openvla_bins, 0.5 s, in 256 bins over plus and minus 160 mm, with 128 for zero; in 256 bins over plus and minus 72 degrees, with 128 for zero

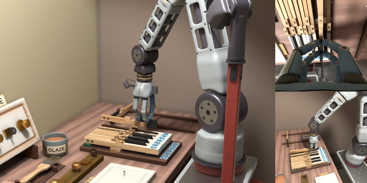R 24 102 1764, -1 96 28, 43 -25 87, 3, tips 19 -10 146, 18 10 146, -18 9 146, -18 -10 146. Camera 708, 1 -96 -28

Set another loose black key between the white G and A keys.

123 135 125 128 122 126 0 128 128 128 128 128 128 128 128 128 128 128 128
